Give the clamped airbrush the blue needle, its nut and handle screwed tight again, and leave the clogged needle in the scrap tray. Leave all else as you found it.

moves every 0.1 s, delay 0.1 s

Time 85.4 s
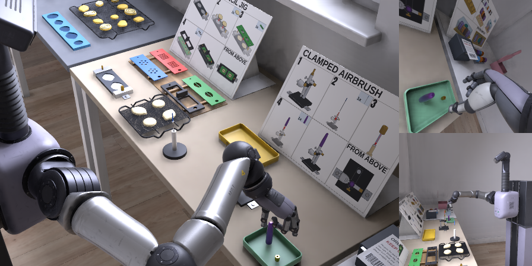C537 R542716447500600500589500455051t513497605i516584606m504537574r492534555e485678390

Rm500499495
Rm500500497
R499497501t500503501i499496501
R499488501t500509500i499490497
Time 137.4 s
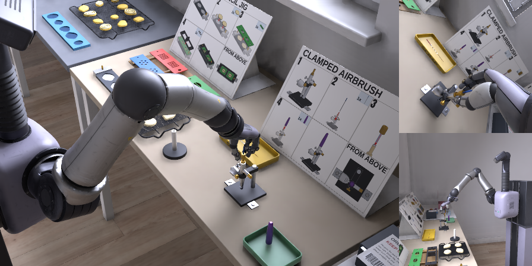C537 R525707502499600500570501571016t512525605i520553605m505553605r492534556e481628425

R501499499500444500500
R501499498500442500500
R501499497501439500500
R501499498501436500500
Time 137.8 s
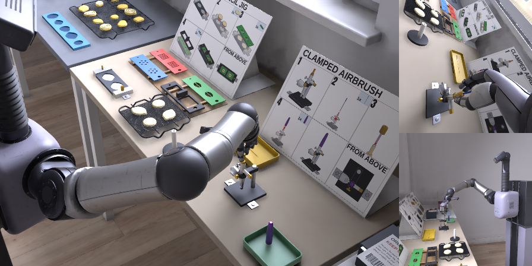C537 R525708502500600498511502599016t512525605i520553605m505553605r492534556e494651414

R500499500502435500500
R499499501502434500500
R499499502501439501500t500506500i500496500m500496500
R499499502501452501500
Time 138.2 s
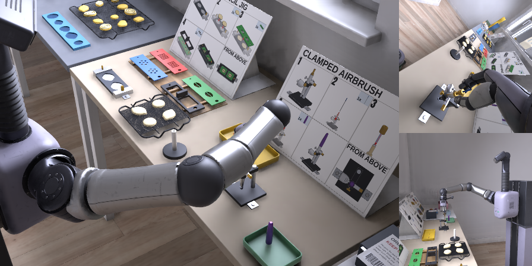C537 R526707501501600499440501580016t512525605i520553605m505553605r492534556e499657428

R498499501501468501500t500506500i500496500m500495500
R498499500500483500500t500506500i500496500m500495500
Rt500502500i500496500m500495500
Rt500500499i500495500m500499500
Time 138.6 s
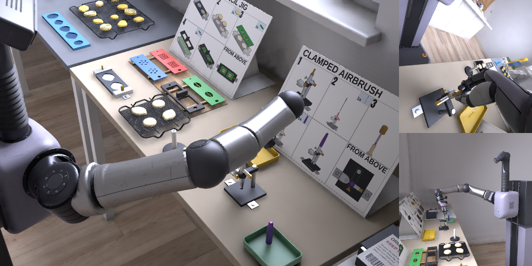C537 R526707501499600500415499552005t512531605i520548605m505548606r492534556e500658436

Rt500502499i500497500m500499499
Rt501509497i499499499m500498498r500500499
Rt501511498i499499499m500496499r500500497
hold
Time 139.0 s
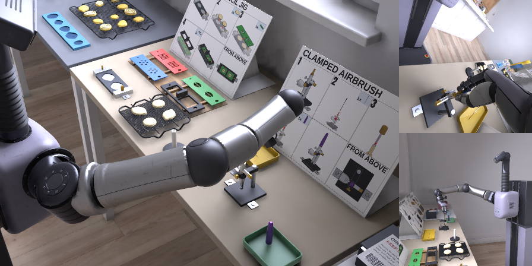C537 R526707501500600500414500552003t512531605i520546605m505547605r492534555e500658436

R499499500500506500500t501508498
R498499500500521499500i499497499m500496498r500500498
R498499500500538499500r500500498e496498462
R498499500500553500500
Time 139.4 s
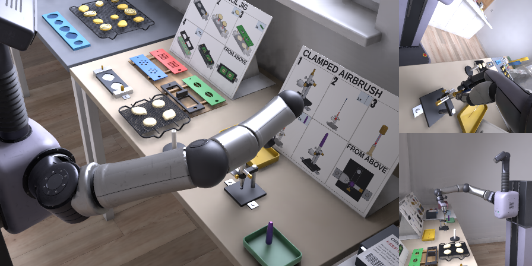C537 R526707501500600500422501563003t513532605i520547605m506547606r492534552e500657430

R498499500501562500500t500508497r500501498
R498499500501567500500t500509497
R497499501501566500500t501510497i499495498m499494497r500501498
R497499502502562500500r500501498
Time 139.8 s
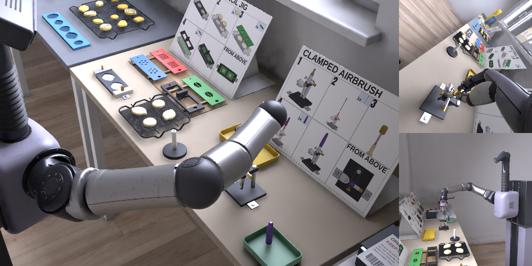C537 R526707501501600498484502599003t512533605i520547606m506548606r492535550e494653415

R497499502502559500500
R498499502501557500500m500495498r500501498
R499499501501556500500i500497499
R499499501501557500500
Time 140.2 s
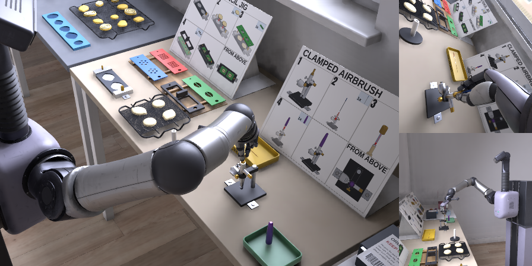C537 R525708502500600499552501586002t512532605i520546605m505547605r492536547e483632422

R499498501501561499500e436443593
R500498501500564499500
R500499501500567499500
R501499501500569499500
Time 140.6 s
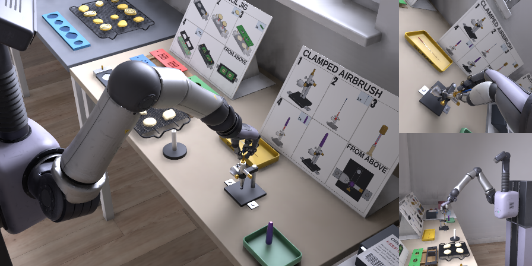C537 R525707502499600500595501530002t512532605i520546605m506548606r492536547e464617451

R500499501500570499500
R500499502499570499500e497521551
R500500502499570500500
R500500501500570500500
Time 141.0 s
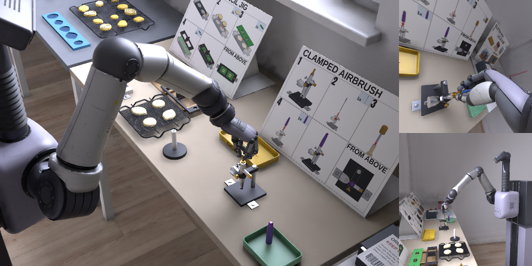C537 R526707502501600501587500450003t512531605i520546605m506546605r492536547e461622469

R499500501500570501500e522536534
R499500501500569501500t501509497i499499500m500498499
R499500501500562501500t501503500i499500500m500499500
R499500501499548501500t500499500i500501500m500501500
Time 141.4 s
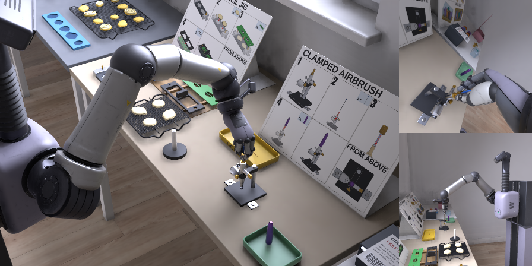C537 R526707502501600501522500403003t511530605i520545605m506547605r492536547e469634480

R499500501500516501500t501497500i501502500m500502500
R499500501500482501500t501496500i501504500m500503499e494491496
R498500501500456501500t501495499i500505500m500504499
R497499501500442500500t501495499i500505500m500506499r500499504e476467482
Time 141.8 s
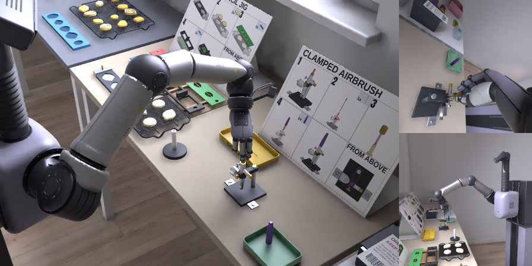C537 R526707502500600500509500400010t512527606i520548605m506550605r492536547e469634479

R497499501500437500500t501498499i500504500m500504500r500497505
R497499500500435500500m500502501r500498506
R497499500499435500500t500501500r500499505e485469465
R497499500500435500500m500499500
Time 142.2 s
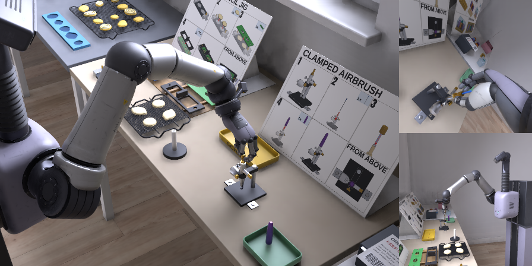C537 R526707502500600500574500433017t513524605i520553605m506554605r492534552e461623470

R497499501500435500500
R497500501500435500500r500500501e507485451
R497500500500435500500
R498500500501435500500
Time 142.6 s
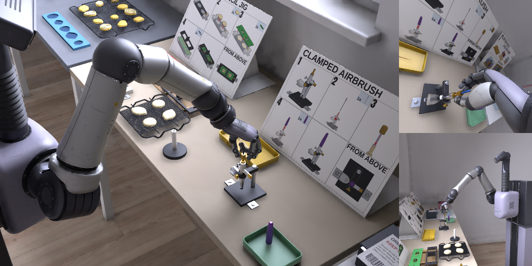C537 R526707502500600499600500505016t512525605i520553605m506553605r492534555e463617454

R499500500501438500500
R499500500501442500500
R500499500500445500500
R500499500500445500500e555580426
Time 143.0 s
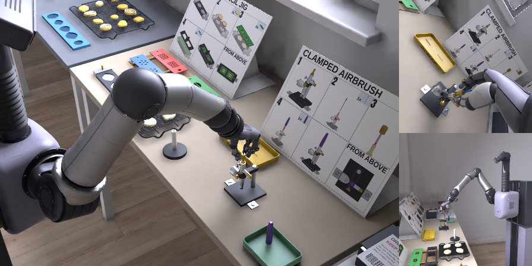C537 R525708502500600500571501570016t512525605i520553605m506553605r492534555e480628426

R501499499500445499500
R501499498501443499500
R501499497501441500500
R500499498501438500500
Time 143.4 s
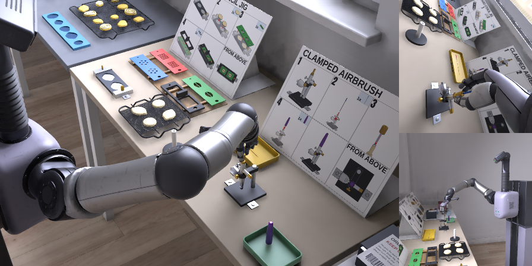C537 R525708502500600499514501599016t512525605i520553605m506553605r492534555e493651414

R500499500501436500500
R500499501501434500500
R499499502501437501500t500506500i500497501m500495500
R498499502501449501500
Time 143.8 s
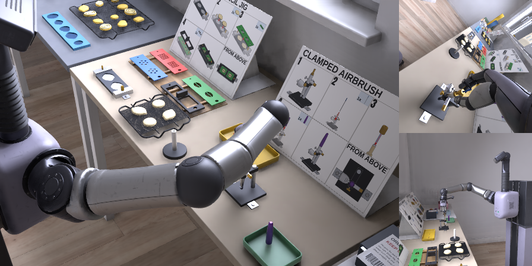C537 R526708501501600499442501582016t512525605i520553605m506553605r492534555e499657427

R498499501501464501500t500506500i500495500m500495500
R498499500501480500500t500506500i500493500m500495500
Rt500501500i500494500m500495500
Ri499494500m499500500
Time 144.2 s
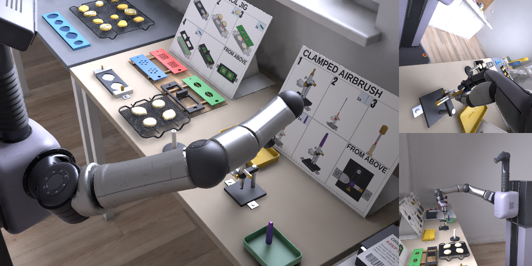C537 R526708501500600500415499552004t513531605i521547606m506548606r492534555e500658436

R499499500t500507498i499498499m499498499
Rt501512496i499497498m499497498r500500498
Rt501510497i499498498
R499499500500511500500t501508497i499499498r500500497
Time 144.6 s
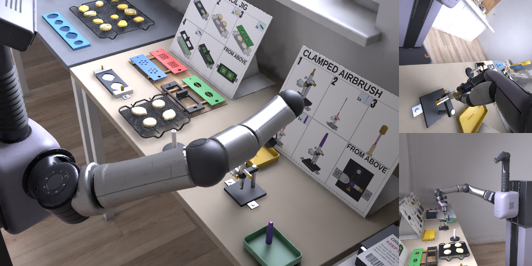C537 R526707501500600500414500551002t512531605i520544606m505547606r492534554e500658436

R499499501500526500500i500500499
R498499501500544499500r500500498e495497458
R498499500500557499500
R498499501500564500500t499506499i499498499r500500498
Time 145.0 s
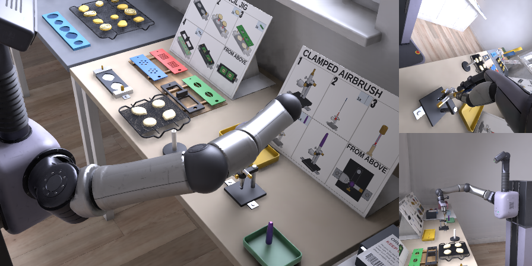C537 R526708501501600499436501577001t513532604i521546606m505547605r492534552e499656424

R498499501501566500500t499506498i499497498m500496498
R498499502502565500500t499507498i498496498m500495498r500501498
R498499503502561500500t499508497r500501498
R498498503502558500500
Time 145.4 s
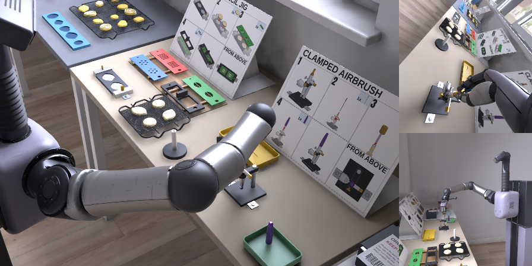C537 R525708501501600498508501600001t513533605i520545605m505547605r492534550e492648413

R499498502501557501500r500501498
R499498501501557500500i500498499
R500498501501558500500e440431584
R500498501501562499500
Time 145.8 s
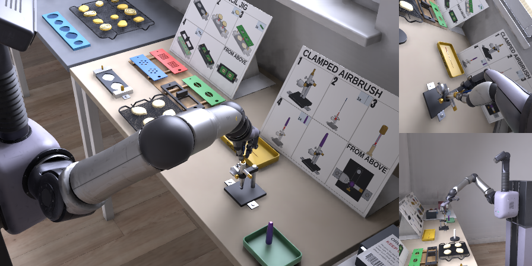C537 R525708502500600499569501573001t512532604i520545605m505547605r492536547e476623432

R501498501501565499500e447474587
R501498501500568499500t499507498i499498500
R501499501500570499500t499506498i499499500e478507561
R501499501500570499500t499508498i499498500
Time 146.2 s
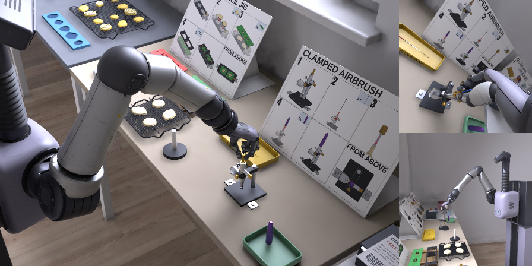C537 R525707502499600500600501504002t512531605i520546605m505547605r492536547e462618458

R500500501500570499500t500510497i499497499m500497498e501522548
R499500501500570500500
R499500501500570501500
R499500501500570501500t502512496i500499499e524538531
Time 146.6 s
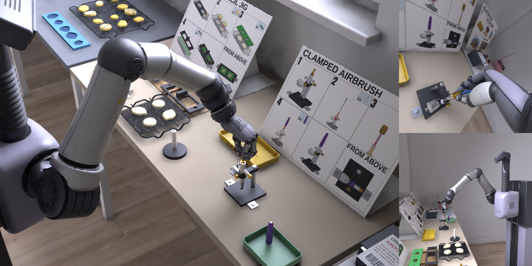C537 R526707502501600501570500429003t510530605i519544605m505546605r492536547e463626474

R499500501500567501500t501506498m500499499
R499500500500560501500t501500500i500499500m500499500
R499500500500540501500t500497500i500501500m500500499
R498500500500506501500t500496500i500503500m500501499
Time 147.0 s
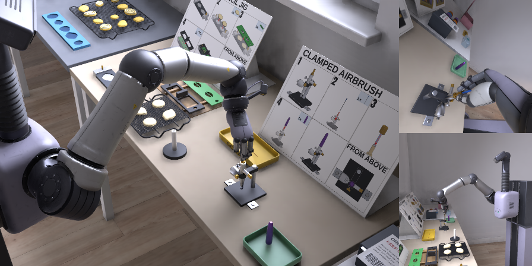C537 R526707502501600500502500400004t510530605i520545605m505548605r492536547e471638480

R498500501500475501500t501496500i500504500m500503499e490486494
R497499501500453501500t501494500i500507500m500506500r500499502
R497499501500442500500t502497500m500506501r500499504
R497499500500438500500m500503501r500499505e477465476
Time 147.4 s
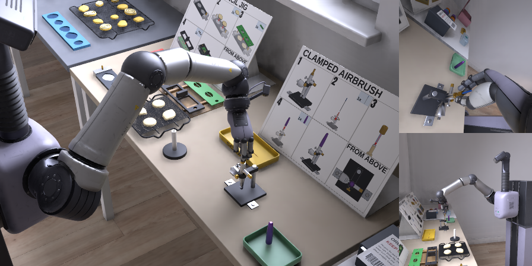C537 R526708502500600500529500404014t511524605i520550605m505552604r492535548e466631477

R498499500500437500500t501501500i500502501r500499505
R498499500500437500500r500499504
R498499500500437500500e492476461
R497499500500437500500m501500500
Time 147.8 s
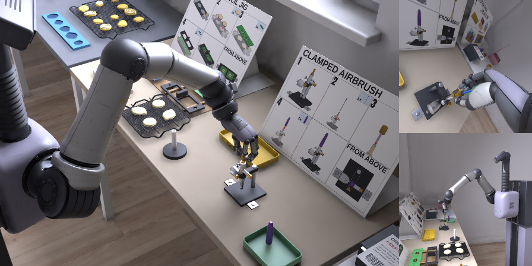C537 R526707502500600500587500450016t512524605i520553606m505554605r492534554e460620467

R497500500500438500500r500500501
R498500500500438500500e518492446
R498500500500438500500
R498500500501440500500
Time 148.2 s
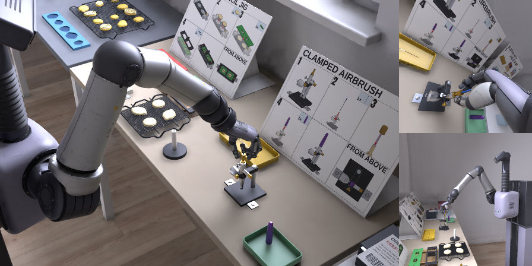C537 R525708502500600499597500522016t512525605i520553606m506554605r492534555e465617449

R499500500501442500500
R500499501501444500500
R501499500500446500500t501505500i500495500m500496500e556578423
R501499499500455499500t501507500i500494500m500495500
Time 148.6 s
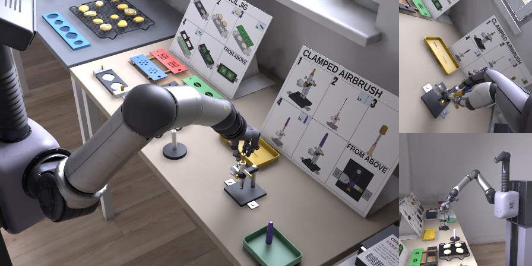C537 R525708502499600500561501579016t512525605i520553606m506554605r492534555e485634420

R501498498501466499500i500493500m500495500
R500498498501479499500t500506500i500493500m500495500
Rt500501499i500494499m500495500
Rt500504498i500496498m499498499
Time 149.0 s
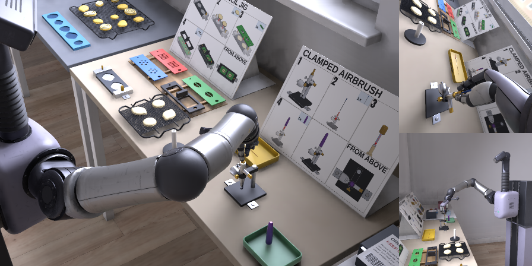C537 R525707501500600500527500596005t513530606i520547607m506548606r492534555e491647413

Rt500508497i499496498m499497498r500500499
Rt500512496i498495498m499496497r500500497
Rt500511497
Rt500511497i498493498m500496498
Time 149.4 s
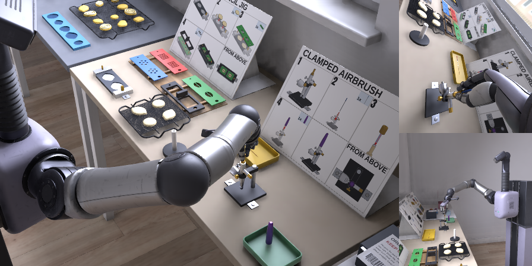C537 R525708501500600500526500597002t513532604i521546606m505547605r492534554e491647413

Rt501513495i498491496m500495497r500500498
Rt501515494m500494497r500500498
Rt501517493i497491496m500492496r500500498
Ri497493497r500500498
Rr500500498
R499499501500504500500r500500498
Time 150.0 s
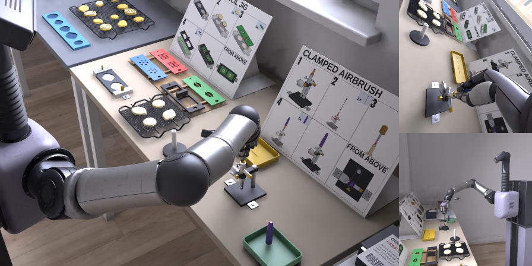C537 R525708501500600500526500597000t513533604i520544605m505547605r492534550e491647413

R499499501500512500500
R499499502500522500500e489476510
R499500502500531500500m500493497r500501499
R499499502500537500500
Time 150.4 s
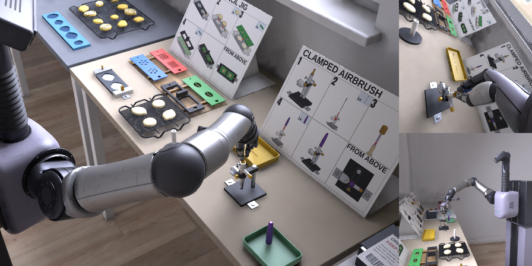C537 R525708501501600500546500589000t513533604i520544605m505547605r492534548e487640416

R499499501500540500500
R500499501500541500500e462451555
R500499501500542500500r499501499
R500499501501540500500
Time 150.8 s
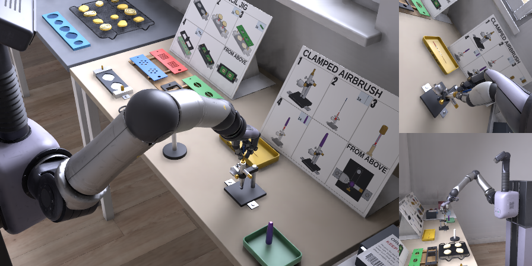C537 R525708501500600499582500558000t513533604i520544605m505547605r492535547e475622433

R500499501501535500500
R500499501501526500500e486493528
R500499500500515500500
Rt502516494m499491496r500501500
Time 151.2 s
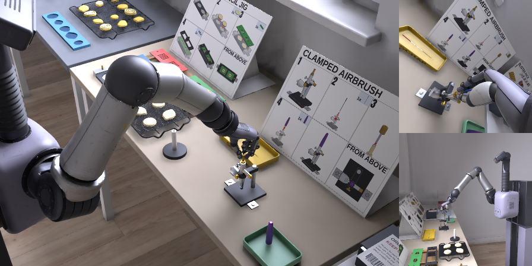C537 R525707502500600500596500528000t512533604i520544605m505548605r491536547e469618445

hold
hold
hold
R499499500t504516494i499495498m500490495
hold
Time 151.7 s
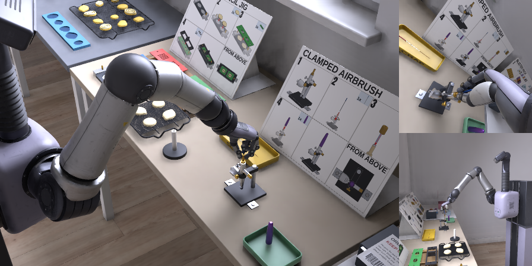C537 R525707502500600500597500526000t511533604i519542605m504548605r491536547e468618446

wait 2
R500499500t503514494m500491495
Rt501507498i499498499m500496498
R501500499t500499500i500501500m500501500
Rt500498500i500502500m500502500
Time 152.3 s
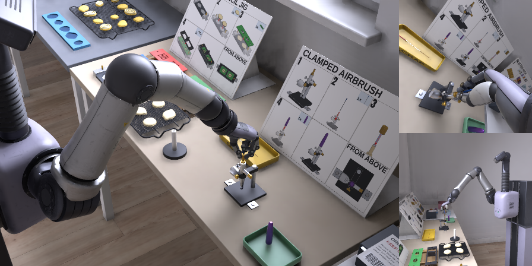C537 R525707502500600500597500526000t512532605i520543605m504548605r491536547e469618446

Rt500498500i500503500m500503500
Rt500497500i500504500m500504500
Rt501495500i501508500m500505500r500499503
Rt501495500i500508500m501503500r500499504
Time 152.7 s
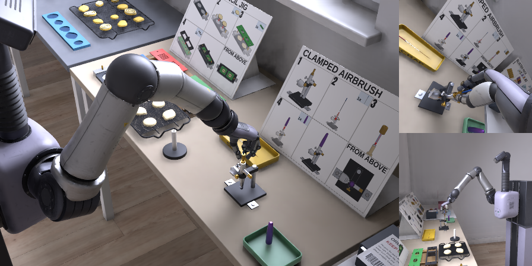C537 R525708502500600500597500526008t511529605i520547605m504552605r491536547e469618445

Rt501497500i500507500r500499504
Ri499502500r500499505
hold
Rr501499504
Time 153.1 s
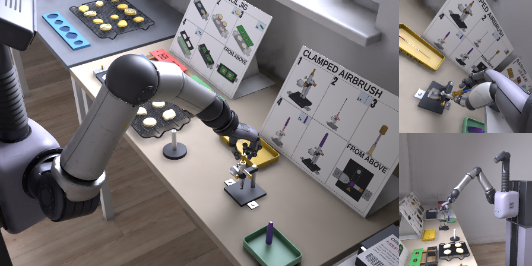C537 R525708501500600500597500526016t512525605i520554605m505554605r491535553e469618445

hold
hold
hold
R499499501500487500500
R499499500500470500500
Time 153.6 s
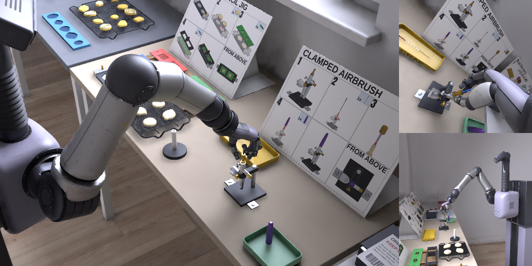C537 R525708502500600500596500527016t512525605i519553605m505554605r492534555e469618444

R499499499500456500500
R500499499500450500500e542540430
R500499500500448500500
R500500501500447499500
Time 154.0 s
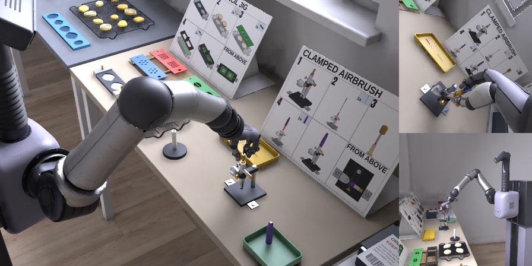C537 R525708502499600500572501569016t512525605i519553605m505554605r492534555e482630424

R500499500501450499500
R501498499501465499500
hold
R499499499
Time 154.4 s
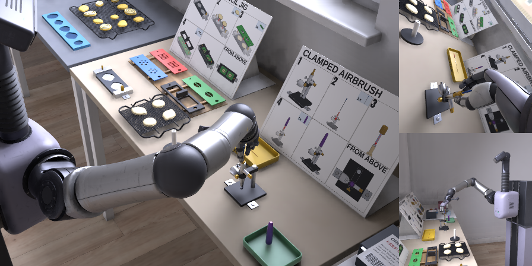C537 R526708501500600500529500596016t512525605i519553605m505554605r492534555e491646413

Rt500506500i500497501m500495500
hold
Rt500506500i500495500m500495500
R499500501t500506500i500493500m500495500
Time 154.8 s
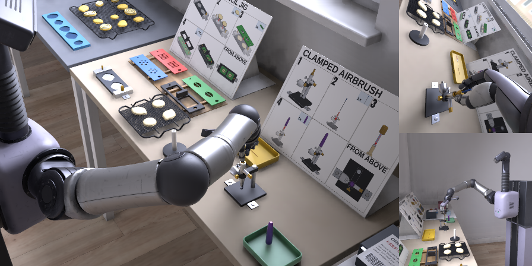C537 R526707501500600500526500597008t513530605i519551606m505550605r492534555e491647413

Rt500506500i500494500m500495500
Rt500501499i500499499m500494499
Rt501507497i499496498m500498498
Rt502514494i499494497m499496497r500500498
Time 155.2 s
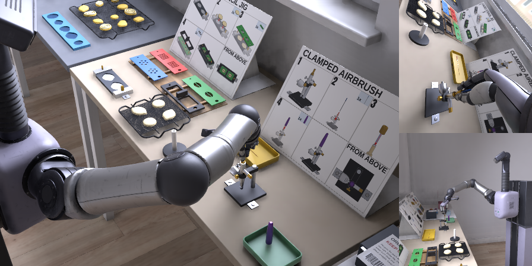C537 R526707501500600500526500597004t512530605i520548606m506546606r492534555e491647413

Rt502515495i499493498m499496497
Rt501514495r500500497
Rm500495498
Rr500500498
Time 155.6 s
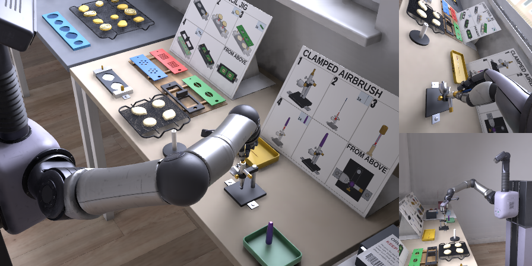C537 R525708501500600500526500597002t513533604i520547606m505546605r492534552e491647413

Rr500500498
hold
Rr500500498
hold
R499499501500502500500r500500498
R499499501500509500500
R499499501500518500500e492482506
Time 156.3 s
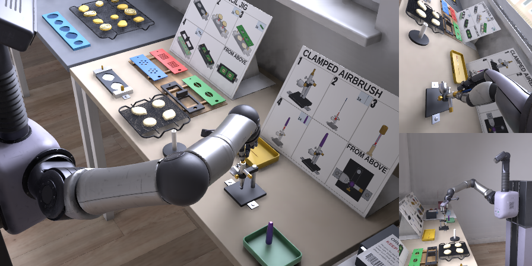C537 R525708501500600500529500596002t513533604i520547606m505546605r492534549e490646413

R499499501500528500500t500513495r499501499
R499499501500535500500
R499499501500540500500t501514495i498493497r500501499
R499499501500542500500m500494497r500501499
